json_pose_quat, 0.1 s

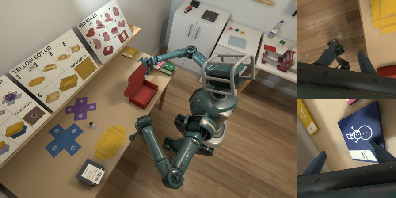R 675 -231 862, 59 -13 -79, -78 17 -61, 109. L 325 386 972, 0 1 -100, 87 -50 -1, 60. Base. Camera 168 716 1957, 22 -51 -83, -88 -48 6
{"right": {"position": [0.675, -0.231, 0.862], "rotation": [0.201, -0.593, 0.739, -0.250], "gripper": 0.109}, "left": {"position": [0.325, 0.386, 0.972], "rotation": [0.005, -0.866, -0.499, -0.002], "gripper": 0.060}, "base": [0.000, 0.000, 0.000]}

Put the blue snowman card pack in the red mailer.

{"right": {"position": [0.638, -0.227, 0.855], "rotation": [0.192, -0.596, 0.741, -0.242]}, "left": {"position": [0.326, 0.385, 0.972]}}
